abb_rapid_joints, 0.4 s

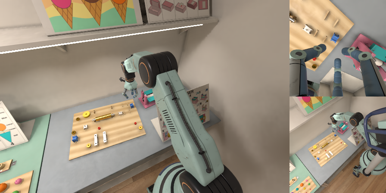R joints -3 47 72 -1 57 90, 621 29 148, 1 -1 -100, 6 -100 1, 36, tips 0 -39 147, 17 10 147, -17 10 147. Torso joints 322. Base. Camera 41 178 754, 63 -28 -72, -40 -91 0
MoveAbsJ [-2.8,47.2,71.9,-0.6,56.7,89.9], vmax, fine, tool0;
g_MoveTo 35.7;
Set_thumb [0.0,-38.9,146.7];
Set_index [16.7,9.5,147.1];
Set_middle [-16.8,9.6,147.1];
Set_torso [321.7];
Set_base [0.0,0.0,0.0];

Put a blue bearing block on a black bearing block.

MoveAbsJ [-2.7,52.5,72.3,-0.3,51.0,89.6], vmax, fine, tool0;
g_MoveTo 35.5;
Set_thumb [0.0,-38.3,146.7];
Set_index [17.3,9.9,147.2];
Set_middle [-17.0,10.1,147.4];
Set_base [0.0,-0.3,0.0];
